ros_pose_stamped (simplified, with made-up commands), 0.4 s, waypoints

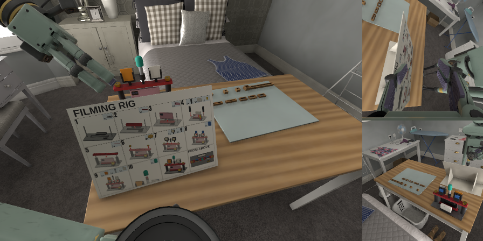R 554 86 359, -33 -67 -66, -87 -7 49, 70. Base. Head -12 46. Camera 235 -16 530, 68 -14 -72, -20 -98 0
pose: {position: {x: 0.5544, y: 0.0865, z: 0.3594}, orientation: {x: 0.726, y: -0.552, z: 0.081, w: 0.402}}
gripper: {position: 0.0701}
base: {forward: 0.0000, left: 0.0000, turn_left: 0.000}
head: {pan: -0.202, tilt: 0.798}

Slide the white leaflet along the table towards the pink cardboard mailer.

finished: true
